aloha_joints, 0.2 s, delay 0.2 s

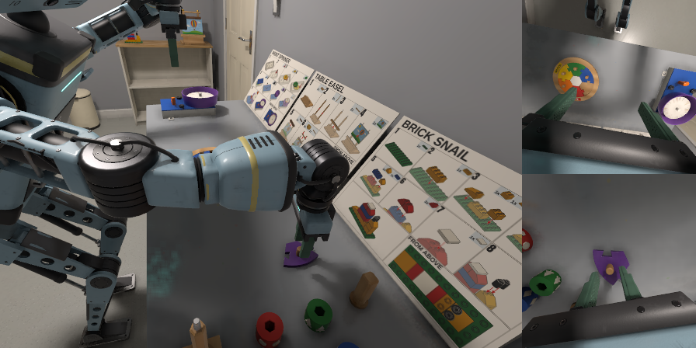R joints 115 39 -82 41 83 -90 12, 655 -463 48, 0 -1 -100, 18 98 -1, 36. L joints 144 25 -77 100 116 -108 81, 431 86 314, 0 0 -100, 0 100 0, 110. Torso joints 355. Base. Camera 435 -776 488, 27 77 -58, 96 -29 7
[2.514, 0.439, -1.347, 1.738, 2.020, -1.878, 1.414, 1.00, 2.006, 0.688, -1.436, 0.722, 1.456, -1.563, 0.213, 0.33, 0.355, 0.000, 0.000, 0.000]

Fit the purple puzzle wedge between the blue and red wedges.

[2.517, 0.437, -1.346, 1.735, 2.022, -1.881, 1.413, 1.00, 1.982, 0.677, -1.490, 0.704, 1.495, -1.500, 0.208, 0.33, 0.354, 0.000, 0.000, 0.000]
